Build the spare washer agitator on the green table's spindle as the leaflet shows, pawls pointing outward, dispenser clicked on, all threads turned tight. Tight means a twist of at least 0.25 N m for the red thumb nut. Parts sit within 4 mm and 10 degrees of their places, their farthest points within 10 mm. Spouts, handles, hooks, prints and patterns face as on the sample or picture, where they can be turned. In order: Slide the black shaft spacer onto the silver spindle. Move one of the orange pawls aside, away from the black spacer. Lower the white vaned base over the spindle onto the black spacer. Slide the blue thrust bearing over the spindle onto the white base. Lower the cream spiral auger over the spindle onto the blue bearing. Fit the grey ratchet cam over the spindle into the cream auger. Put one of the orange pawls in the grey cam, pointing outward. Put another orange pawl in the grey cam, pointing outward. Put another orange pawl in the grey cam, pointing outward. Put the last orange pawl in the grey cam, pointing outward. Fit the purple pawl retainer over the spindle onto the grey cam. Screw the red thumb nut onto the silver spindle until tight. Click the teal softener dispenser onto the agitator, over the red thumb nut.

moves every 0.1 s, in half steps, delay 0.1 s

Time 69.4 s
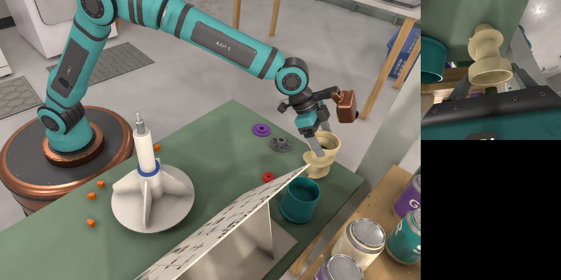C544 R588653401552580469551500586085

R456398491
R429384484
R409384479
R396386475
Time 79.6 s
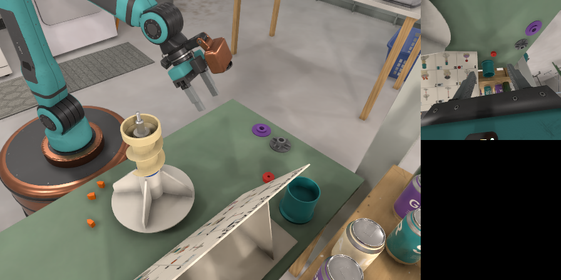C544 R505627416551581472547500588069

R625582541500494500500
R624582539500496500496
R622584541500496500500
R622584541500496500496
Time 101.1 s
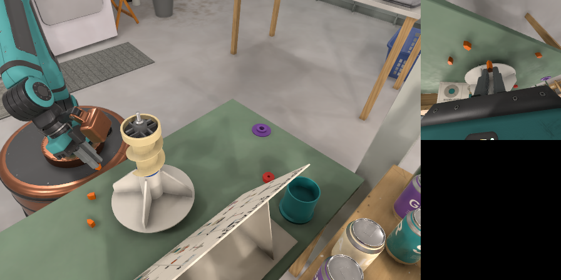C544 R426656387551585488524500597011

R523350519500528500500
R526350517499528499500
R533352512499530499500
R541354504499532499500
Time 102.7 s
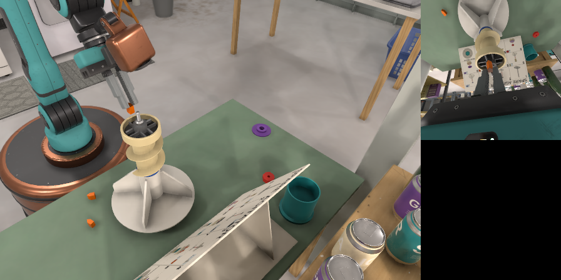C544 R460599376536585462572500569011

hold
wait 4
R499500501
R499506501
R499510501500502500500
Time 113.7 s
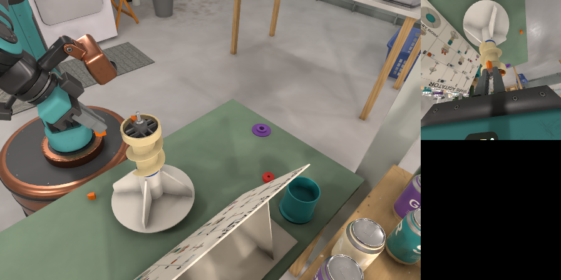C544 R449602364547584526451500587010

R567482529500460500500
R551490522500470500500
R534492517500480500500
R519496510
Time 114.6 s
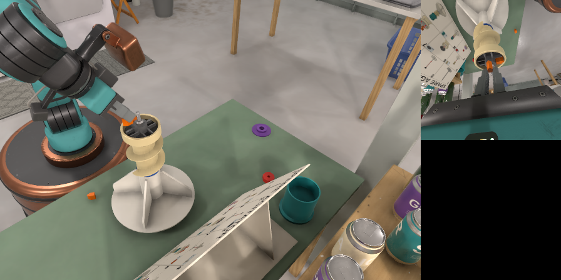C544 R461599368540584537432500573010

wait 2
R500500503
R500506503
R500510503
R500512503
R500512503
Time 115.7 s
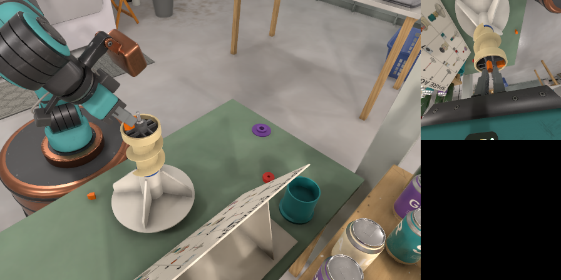C544 R461602368540584537432500573010

R503510506
R501512504
R500512503
R500512503
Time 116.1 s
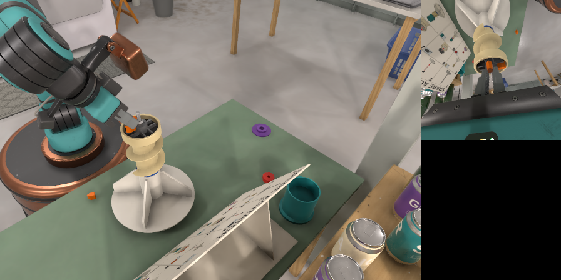C544 R462604368540584537432500573010

R500512503
R500510503
R500508503
R500504503
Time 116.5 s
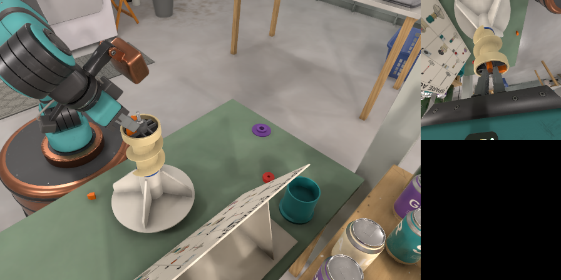C544 R462607368539584537432500573010

hold
hold
hold
hold
R499498504500500500507
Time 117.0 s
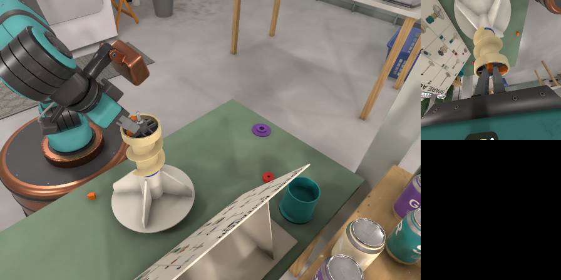C544 R462607368540584537432500573010

hold
R497496503
R491480494
R481462488500502500500
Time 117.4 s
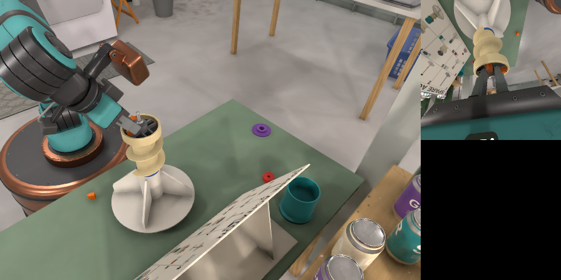C544 R462607369539584537432500573017

R470442485500508500500
R463430489500514500500
R462438508500528500500
R464452526499538499511
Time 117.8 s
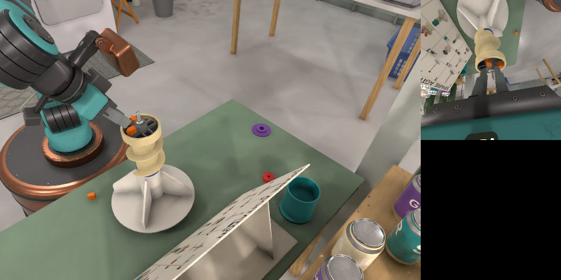C544 R457600366541584536435499576017

R471472544499548499500
R477484553499550501500
R481496554499552501500
R484504554499552501500
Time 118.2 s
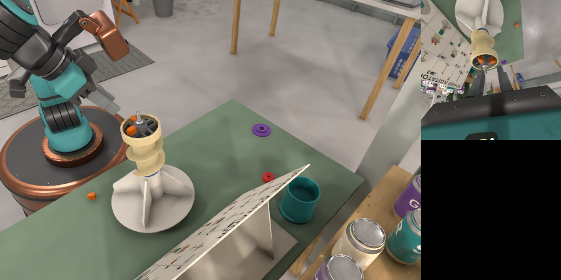C544 R453595372548584525455500589028

R487510554500552500500
R491514552500552500500
R494518550500552500500
R495520548500554500500
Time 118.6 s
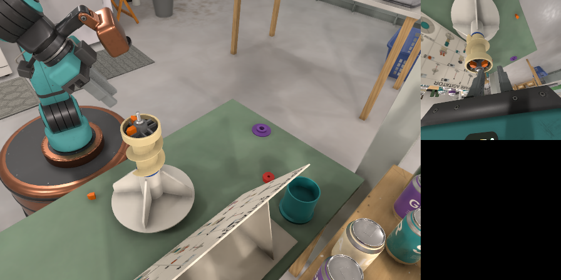C544 R451597379553584511481499598028

R496524547499554499500
R498528545499552499500
R499532544499552501500
R501534542499552501500
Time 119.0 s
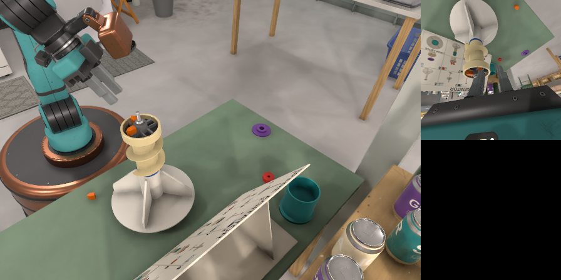C544 R451601386554584495509500600028

R502536541499552501500
R505538541500552500500
R506540540500552500500
R506544540500552500500
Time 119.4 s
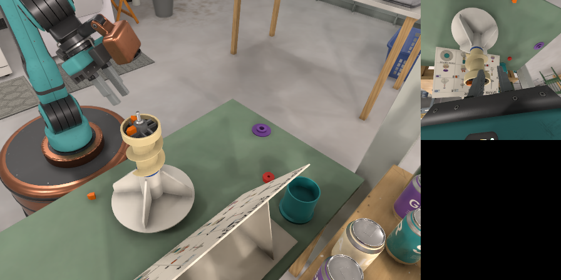C544 R451607392550585481536500593028

R508544538500552500500
R508546538500552500500
R509548537500554500500
R509550537500554500500
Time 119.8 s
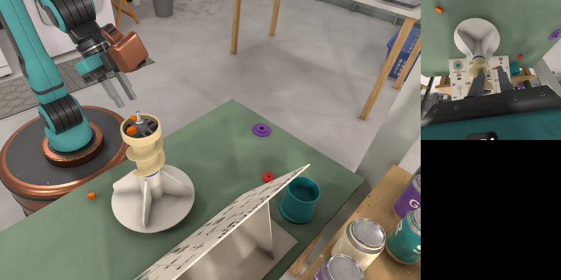C544 R453614398542585468560500580028

R510550535500554500500
R510552535500552500500
R512554534500552500500
R512556537500552500500
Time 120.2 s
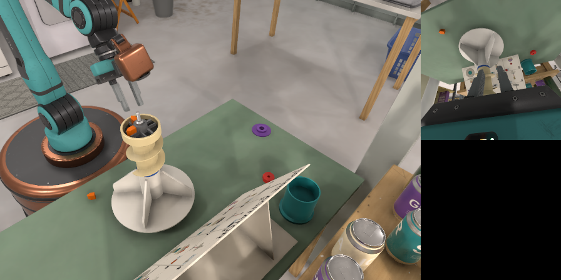C544 R454622403532585458580500560028

R513556535499552499500
R513556535499554499500
R513556535500554500500
R513558535500554500500
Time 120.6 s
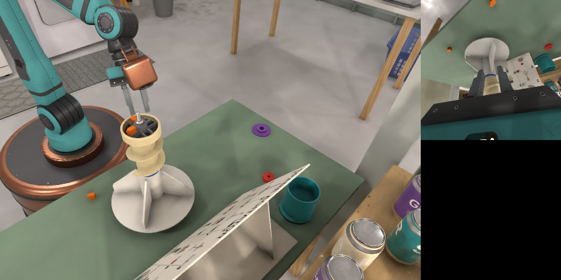C544 R456631408519585451593500536028

R512558537500552500500
R512558537500552500500
R513558538500552500500
R513558538501552501500
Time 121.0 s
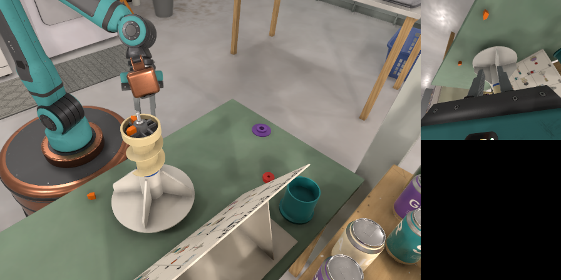C544 R458640414505585447600500509028

R515558539501554501500
R513558538501554501500
R513558541500554500500
R512558539500552500500
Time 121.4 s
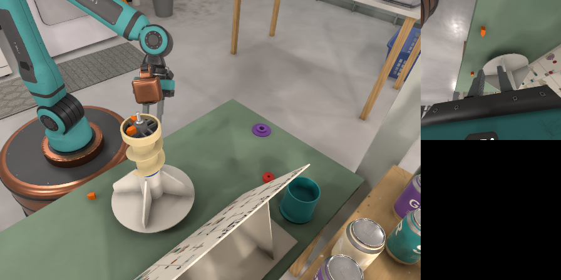C544 R461650420490585448598500481028

R513558541500552500500
R512556539500550500500
R512552537501546501500
R509544531503540500500
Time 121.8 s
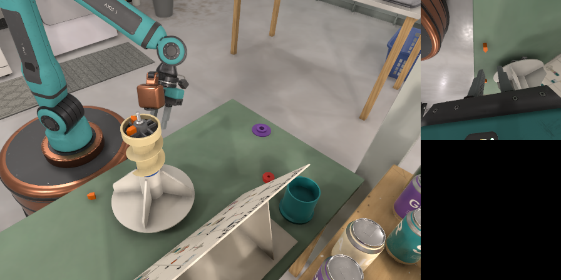C544 R463659426476585453589500455028

R506530523501530499500
R504520515501520499500
R502510510
hold
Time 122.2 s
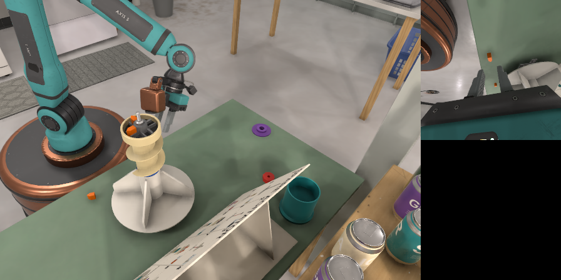C544 R464664429470585458581500441028

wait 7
R499498499
hold
hold
R493510493
R488524486
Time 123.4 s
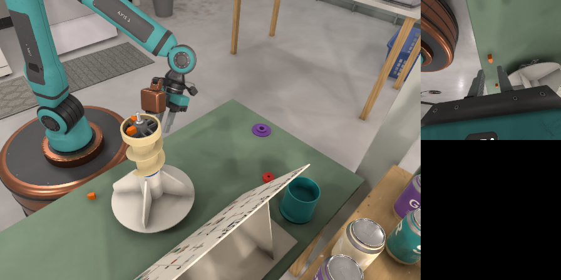C544 R464664429469585458580500440028

R483542478
R480550475
R480550475
R481540479
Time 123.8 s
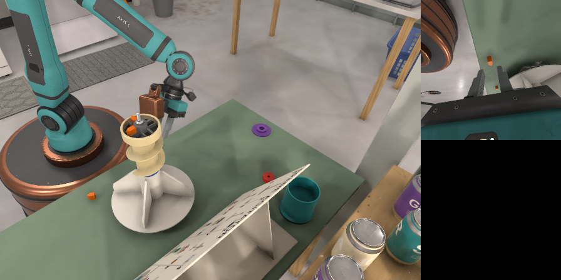C544 R463670427469585458580500440028

R486532483
R487526487500498500500
R491520489
R493514493
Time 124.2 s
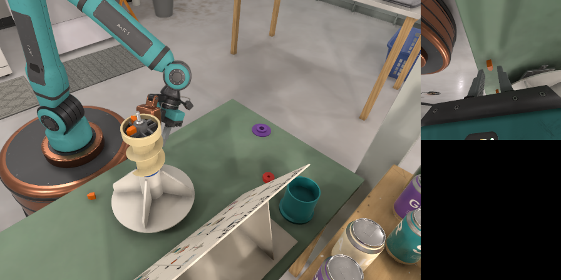C544 R460676424469585458580500440028

hold
R497502497
hold
R499498499500500500497
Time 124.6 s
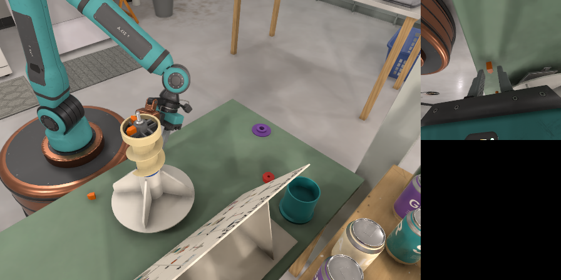C544 R460678423469585458581500441028

R497498500500500500496
hold
R499498501500500500497
hold
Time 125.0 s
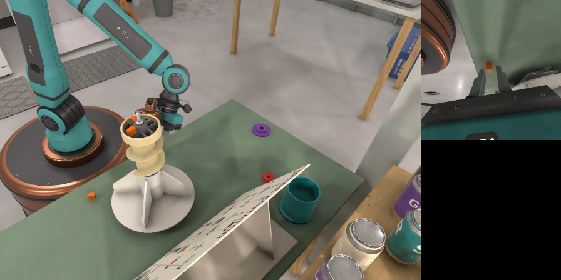C544 R460678423469585458581500441021

R500498500500500500497
hold
R497498500500500500497
hold
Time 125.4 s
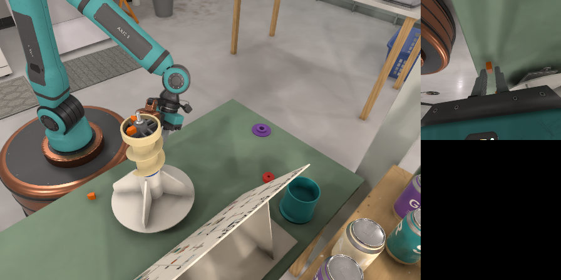C544 R460678423469585458581500441015

R497498500499500499497
hold
R499498501500500500497
hold
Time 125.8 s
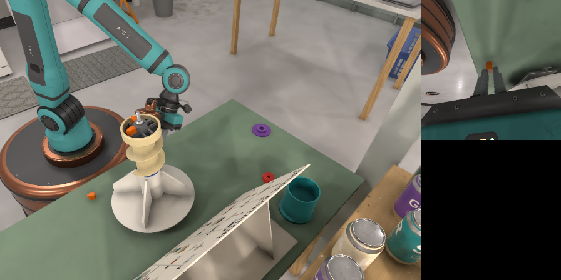C544 R460678423469585458581500441011

hold
hold
hold
R499478499
R500456497
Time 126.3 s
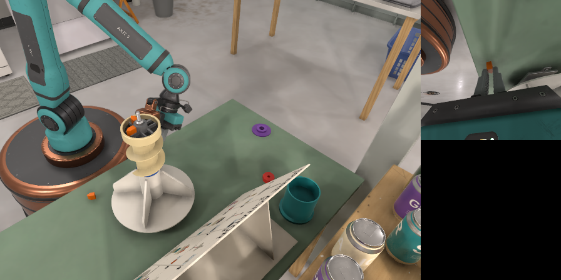C544 R460678423469585458581500441011

R501420487499496499500
R501392476499490499500
R504372459500482500500
R505362446500476500500
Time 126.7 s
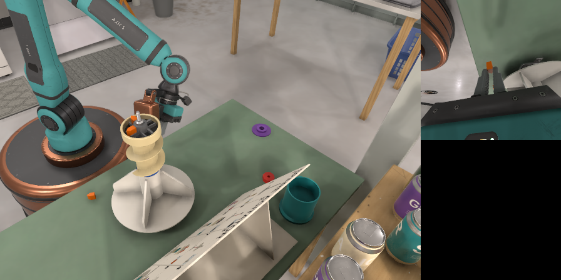C544 R460667421470585457582500443011

R508360435500472500500
R508360429500470500500
R506360428499468499500
R507360426499468499500
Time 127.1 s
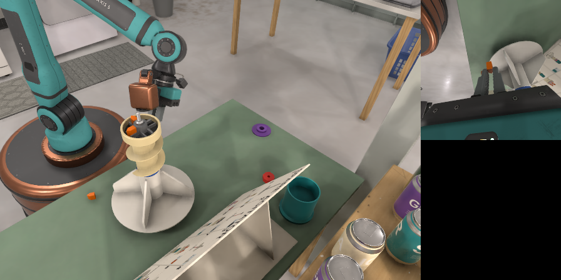C544 R461646411477586454589500455011

R507360426497466500500
R507360426497466500500
R509360428499466501500
R509360428500466500500
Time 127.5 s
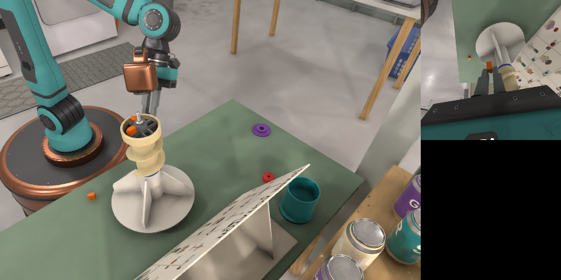C544 R463625400485585450596500472011

R509360428499466499500
R509360428499466499500
R509360428499464499500
R509362428499462499500
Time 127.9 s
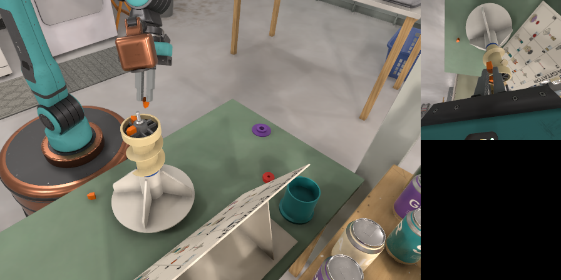C544 R465604389495586449599500490011

R509370428499460499500
R509380428497458500500
R509402431497454500500
R510426435497452500500
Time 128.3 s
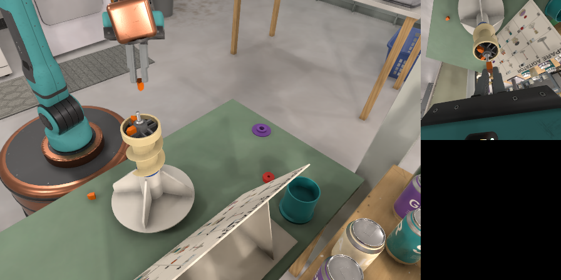C544 R467584378506586449599500511011

R511458443499450499500
R509490453499448499500
R509524462499448499500
R507554470499448499500
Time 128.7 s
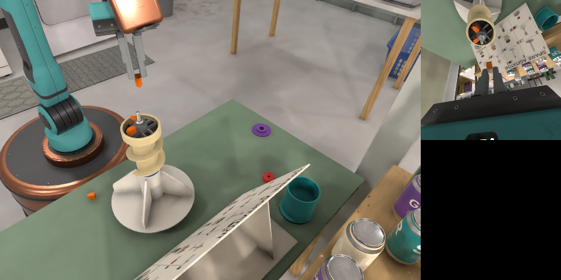C544 R468578369519585452593500537011

R505578480499452499500
R506592489499456499500
R504590496500464500500
R501576501500472500500
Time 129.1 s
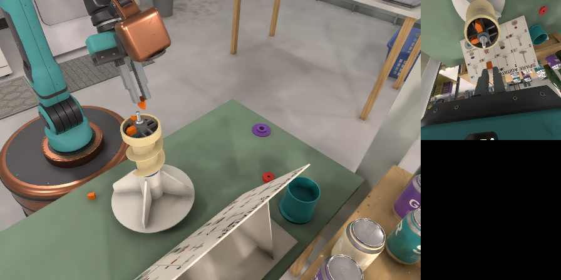C544 R470590365531585458581500559011

R500556503500482500500
R497536503500488500500
R499518501
hold
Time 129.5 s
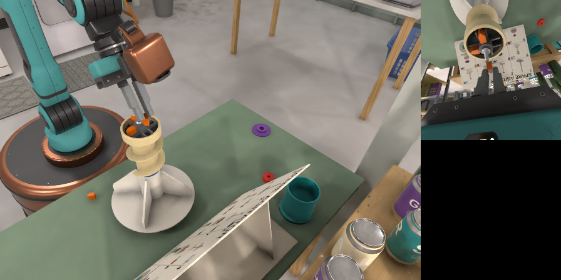C544 R470599365535585461574500567011

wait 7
R499498504
hold
hold
R500498503
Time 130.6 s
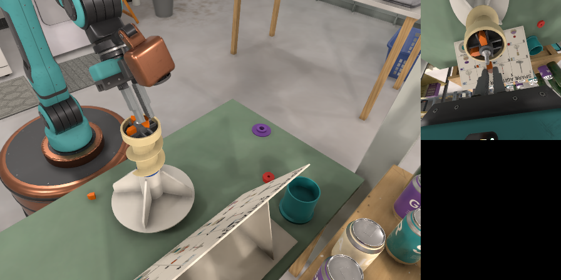C544 R470600366535585461574500568011

R501504504499498499500
R500508506
R500512506499496499500
R499512504
R499512504
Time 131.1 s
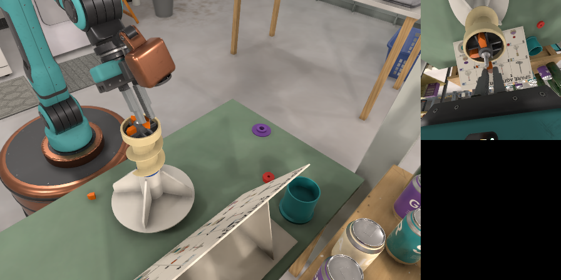C544 R470601366536585461573500568011

R496512504
R494512506
R494512506
R496512504
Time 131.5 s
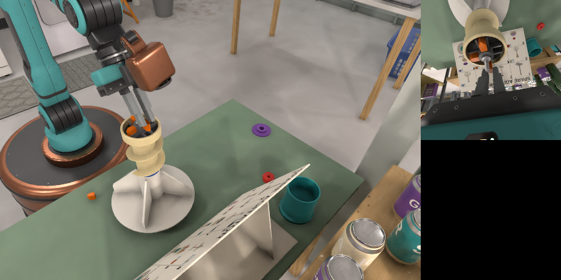C544 R470603366536585462572500569011

R497512503
R499514501
R499514501
R500512503
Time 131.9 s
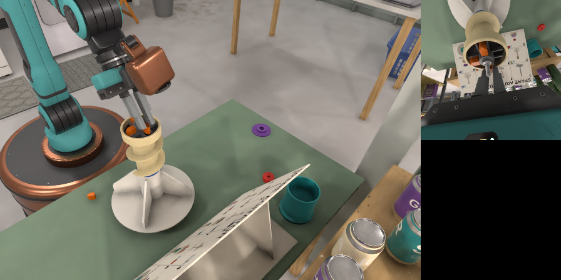C544 R470605367537585462572500569011

R500510503
hold
hold
hold
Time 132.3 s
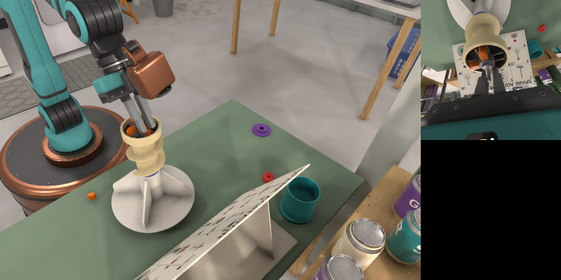C544 R470608367536585462572500569011

R499498501500500500507
hold
R499494501
R492480509
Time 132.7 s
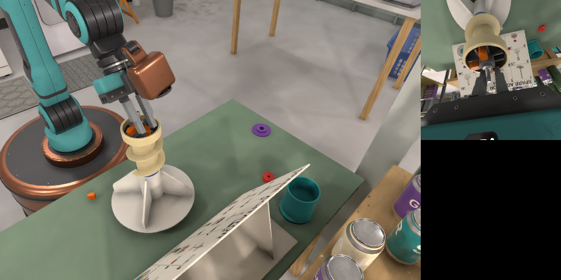C544 R470608367536585462572500569018

R483464517
R466446532499496499500
R450440546500492500500
R427464555500480500500
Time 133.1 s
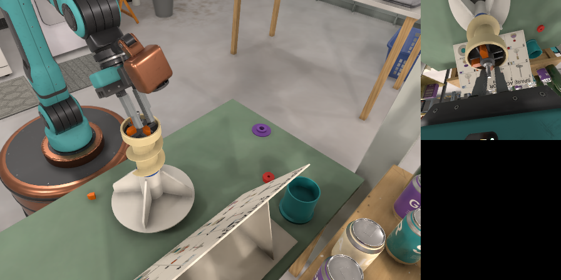C544 R468604368537585462572500569018

R407498561500468500511
R398536557500458500500
R395562551500452500500
R397578542500450500500
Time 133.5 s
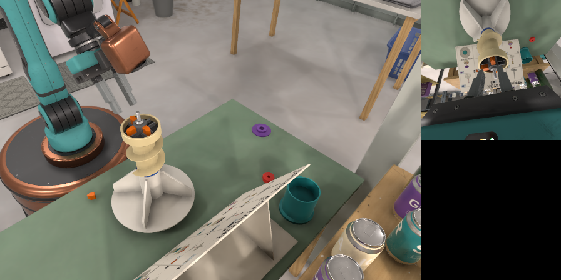C544 R456601376541585467562500578029

R403588534500450500500
R407596524500450500500
R413602515500450500500
R417610505501450501500
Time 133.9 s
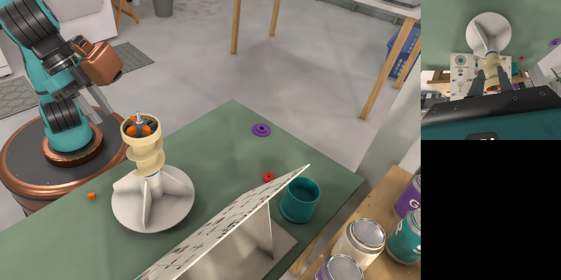C544 R441614382549585479540500592029

R419616497501450501500
R423620490501450501500
R428622483500450500500
R433624477500452500500
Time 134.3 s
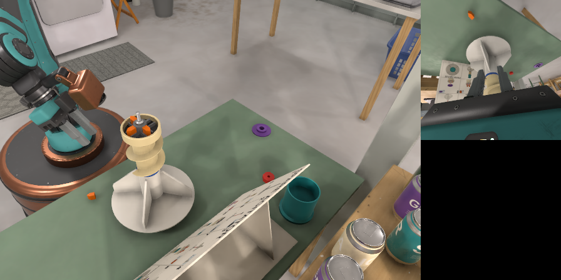C544 R428632382552585493514500599029

R437624473500454500500
R446616470500458500500
R453604471500462500500
R463582475499470501500
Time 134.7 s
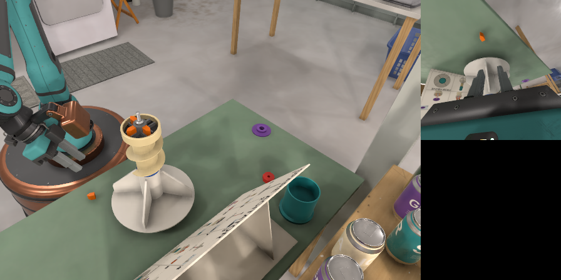C544 R419651377553585506489500599029

R471562483499476501500
R480540489499484501500
R486526495
R491514497500494500500
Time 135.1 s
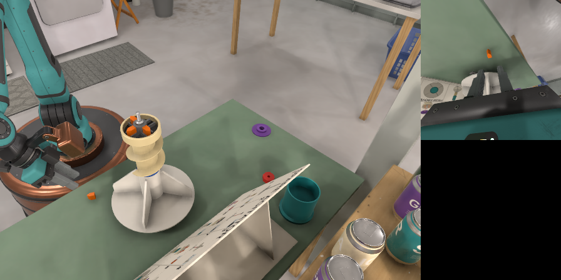C544 R414662374552585513475500597029

hold
R499500501
hold
hold
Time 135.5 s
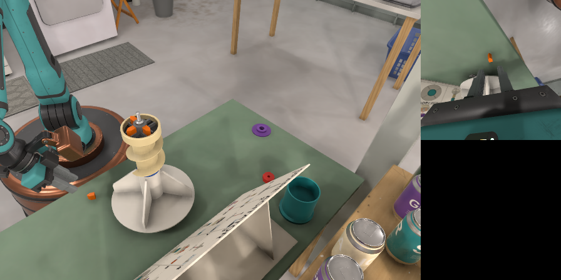C544 R413664373551585515472500596029

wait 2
R507510504
R516524507
R527542510500498500500
R531550511
